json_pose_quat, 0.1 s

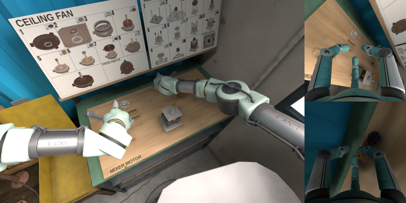R 767 -27 37, 74 -1 -67, -67 0 -74, 24, tips 0 -25 146, 15 8 147, -15 8 148. L 496 214 196, 74 0 -67, 67 -7 74, 35, tips 0 25 147, 22 -13 146, -22 -13 147. Base. Camera 186 146 683, 56 -13 -82, -24 -97 -1
{"right": {"position": [0.767, -0.027, 0.037], "rotation": [0.282, -0.644, 0.650, -0.289], "gripper": 0.024, "thumb": [0.000, -0.025, 0.146], "index": [0.015, 0.008, 0.147], "middle": [-0.015, 0.008, 0.148]}, "left": {"position": [0.496, 0.214, 0.196], "rotation": [0.277, 0.668, 0.625, 0.294], "gripper": 0.035, "thumb": [0.000, 0.025, 0.147], "index": [0.022, -0.013, 0.146], "middle": [-0.022, -0.013, 0.147]}, "base": [0.000, 0.000, 0.000]}

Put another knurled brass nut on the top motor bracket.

{"right": {"position": [0.746, -0.027, 0.054], "rotation": [0.280, -0.640, 0.654, -0.291], "gripper": 0.009, "thumb": [0.000, -0.026, 0.146], "index": [0.012, 0.007, 0.146], "middle": [-0.011, 0.008, 0.146]}, "left": {"gripper": 0.034, "thumb": [0.000, 0.025, 0.146], "index": [0.022, -0.013, 0.147], "middle": [-0.022, -0.013, 0.146]}}
